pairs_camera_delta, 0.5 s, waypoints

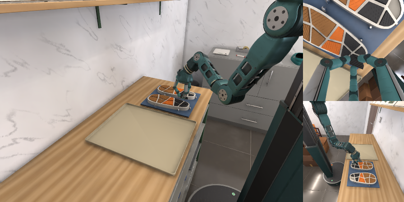R 186 -35 1082, -3 87 48, 92 21 -32, 23, tips 0 -18 152, 18 11 152, -18 10 152. Base. Camera 622, 1 -86 -51

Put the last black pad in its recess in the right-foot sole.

position x=+64 y=-52 z=+104 rotation rx=+1.4 ry=+2.2 rz=+14.9 grip=-15 thumb thumb_x=+0 thumb_y=+5 thumb_z=-2 index index_x=-10 index_y=-4 index_z=-4 middle middle_x=+9 middle_y=-4 middle_z=-4 | base forward=+0 left=+0 turn_left=+0.0
